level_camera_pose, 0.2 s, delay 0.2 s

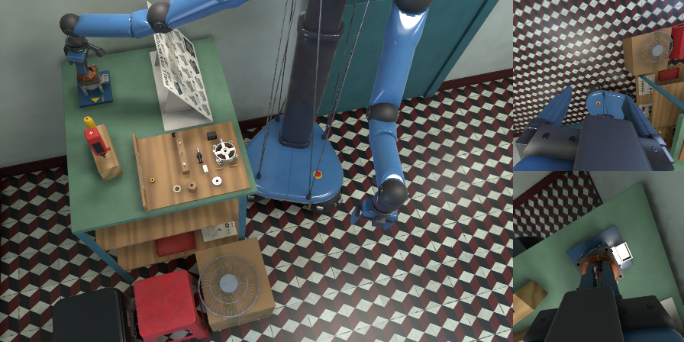R -614 1232 1062, -16 99 1, 5 0 100, 16. L 411 1215 453, 0 100 0, -99 0 15, 94. Base. Camera 1356, 4 89 46, 100 -4 0
R346808515484599501505500600016 L603804363500600500401500515094 B500500500

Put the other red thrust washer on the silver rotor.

R346808515484599501505500600026
